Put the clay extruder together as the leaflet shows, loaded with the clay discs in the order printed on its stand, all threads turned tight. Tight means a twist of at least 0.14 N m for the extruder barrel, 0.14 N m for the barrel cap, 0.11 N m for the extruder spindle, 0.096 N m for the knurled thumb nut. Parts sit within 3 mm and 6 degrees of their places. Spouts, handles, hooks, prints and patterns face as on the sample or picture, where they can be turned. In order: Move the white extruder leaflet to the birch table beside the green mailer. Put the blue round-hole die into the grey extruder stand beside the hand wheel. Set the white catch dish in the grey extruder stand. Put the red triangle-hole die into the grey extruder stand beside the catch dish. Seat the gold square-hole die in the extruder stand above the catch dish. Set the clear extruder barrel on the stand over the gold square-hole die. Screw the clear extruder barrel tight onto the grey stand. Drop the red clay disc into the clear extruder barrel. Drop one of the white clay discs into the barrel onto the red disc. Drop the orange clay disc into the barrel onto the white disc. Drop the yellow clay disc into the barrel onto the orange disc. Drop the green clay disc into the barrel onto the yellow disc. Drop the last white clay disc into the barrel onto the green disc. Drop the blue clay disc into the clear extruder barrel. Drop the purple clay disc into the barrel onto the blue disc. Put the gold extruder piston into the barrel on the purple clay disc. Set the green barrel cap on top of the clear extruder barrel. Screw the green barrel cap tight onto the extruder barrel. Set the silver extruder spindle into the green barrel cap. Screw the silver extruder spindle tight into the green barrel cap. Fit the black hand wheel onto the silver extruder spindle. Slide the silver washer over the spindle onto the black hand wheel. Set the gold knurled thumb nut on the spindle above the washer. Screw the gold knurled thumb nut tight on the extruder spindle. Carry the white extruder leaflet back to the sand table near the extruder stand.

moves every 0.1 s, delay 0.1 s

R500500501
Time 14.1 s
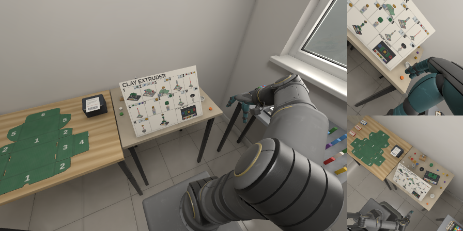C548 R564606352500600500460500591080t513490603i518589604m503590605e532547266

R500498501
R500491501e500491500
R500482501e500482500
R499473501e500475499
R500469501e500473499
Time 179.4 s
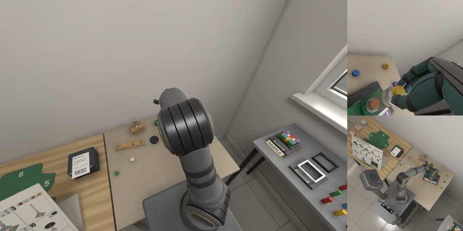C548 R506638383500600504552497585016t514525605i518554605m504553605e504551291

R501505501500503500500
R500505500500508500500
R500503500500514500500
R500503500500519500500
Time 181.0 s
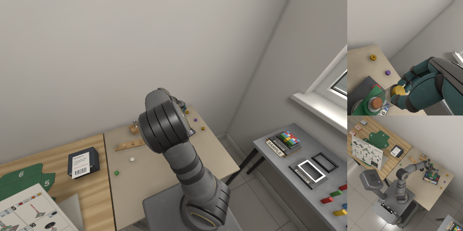C548 R506641383501600504579497561016t514524604i518554605m504553605e495556295

Rt500498500i500502500m500502500
R500500501500499500500t500498500i500503500m500503500
R500500501t500497500i500503500m500504501
Rt500494500i500505500m500508501
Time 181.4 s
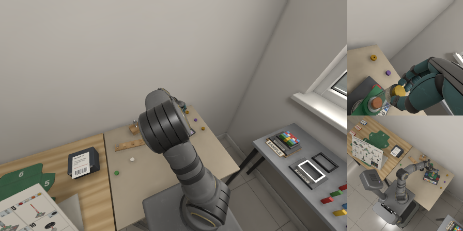C548 R506641383501600504578496562020t514522604i518556605m504554605e495556295

Rt499495500m500509501
Rt499497500
Rm500501500
R499496499
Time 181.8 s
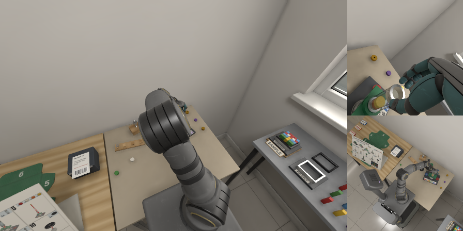C548 R506641384501600504578496562032t513517605i518561605m504563606e495556295

R495490496
R485488488500499500500t500501500
R472492477500498500500
R460500468499496500500
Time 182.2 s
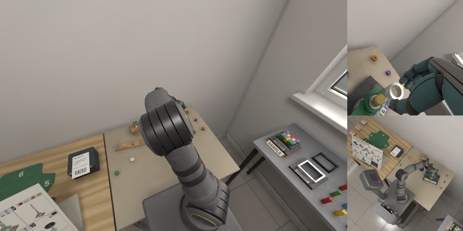C548 R503638381501600504578496563031t513518605i518561605m504562606e496555293

R453507463499494500500
R450513460500494500500
R449517460500493500500
R449520460500493500500
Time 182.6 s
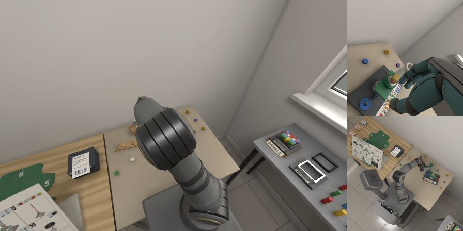C548 R487641369501600505574496567030t513518605i518561605m504561606e496553287

R450522460499493500500
R451523460499493500500
R451524460499493500500
R451525461500493501500
